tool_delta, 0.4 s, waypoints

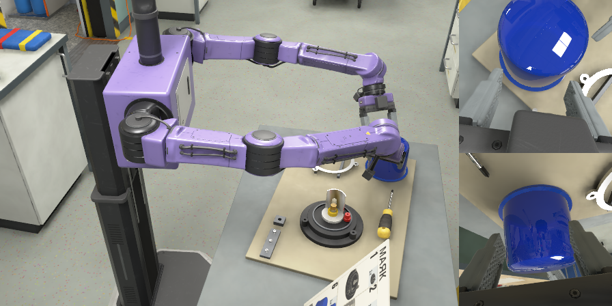R 426 919 1138, 28 79 55, -89 0 47, 76. L 443 917 1261, 13 79 -60, -98 0 -21, 76. Base. Camera 1864, -2 61 79, 100 3 0

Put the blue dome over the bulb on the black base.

R500502515500500500500 L501502516500500500500 B500500500
